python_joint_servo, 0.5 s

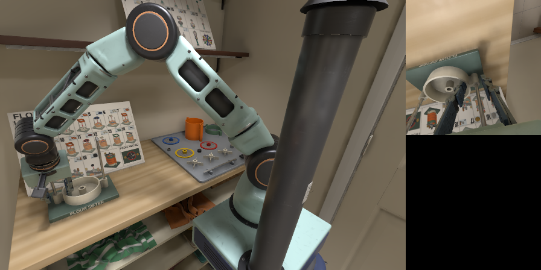R joints -45 41 9 94 -45 38 86, 488 416 52, 43 0 -90, 2 100 1, 42. Torso joints 346. Base. Camera -167 374 499, 70 -59 -40, -63 -78 6
arm.servo_j([-0.778, 0.710, 0.157, 1.634, -0.782, 0.655, 1.502])
arm.gripper.move(0.042)
torso.move(0.346)
base.move(0.000, 0.000, 0.000)

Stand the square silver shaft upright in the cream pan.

arm.servo_j([-0.753, 0.646, 0.193, 1.615, -0.730, 0.728, 1.429])
arm.gripper.move(0.043)
